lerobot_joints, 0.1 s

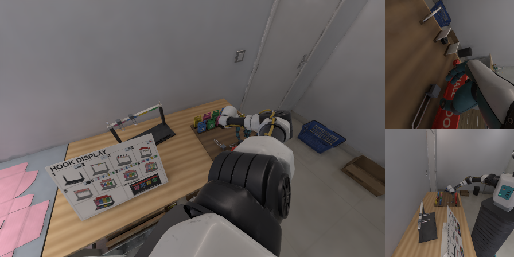R joints -32 71 72 53 -86 105, 74 -721 72, -35 24 -91, -56 -83 0, 41, tips 15 18 124, 23 74 125, 6 75 125, -10 41 66, -22 39 60. Torso joints 449. Base. Head -56 46. Camera 34 -74 732, 39 -57 -72, -82 -57 0
{"j1.pos": -32.5, "j2.pos": 71.4, "j3.pos": 71.7, "j4.pos": 52.6, "j5.pos": -86.5, "j6.pos": 105.4, "grip.pos": 43, "thumb_x.pos": 14.8, "thumb_y.pos": 18.5, "thumb_z.pos": 124.1, "index_x.pos": 23.2, "index_y.pos": 74.5, "index_z.pos": 125.0, "middle_x.pos": 6.0, "middle_y.pos": 74.8, "middle_z.pos": 124.9, "ring_x.pos": -9.8, "ring_y.pos": 40.5, "ring_z.pos": 65.9, "little_x.pos": -21.7, "little_y.pos": 38.9, "little_z.pos": 60.0, "t1.pos": 448.6, "forward.pos": 0.0, "left.pos": 0.0, "turn_left.pos": 0.0, "pan.pos": -55.6, "tilt.pos": 46.0}

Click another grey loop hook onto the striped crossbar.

{"j1.pos": -27.6, "j2.pos": 67.0, "j3.pos": 69.3, "j4.pos": 46.8, "j5.pos": -88.3, "j6.pos": 102.9, "grip.pos": 43, "thumb_x.pos": 14.8, "thumb_y.pos": 18.5, "thumb_z.pos": 124.1, "index_x.pos": 23.2, "index_y.pos": 74.0, "index_z.pos": 124.9, "middle_x.pos": 6.0, "middle_y.pos": 74.9, "middle_z.pos": 124.8, "ring_x.pos": -9.9, "ring_y.pos": 40.6, "ring_z.pos": 65.8, "little_x.pos": -21.4, "little_y.pos": 39.1, "little_z.pos": 59.5, "t1.pos": 448.5, "forward.pos": 0.1, "left.pos": 0.2, "turn_left.pos": 0.0, "pan.pos": -55.5, "tilt.pos": 45.9}
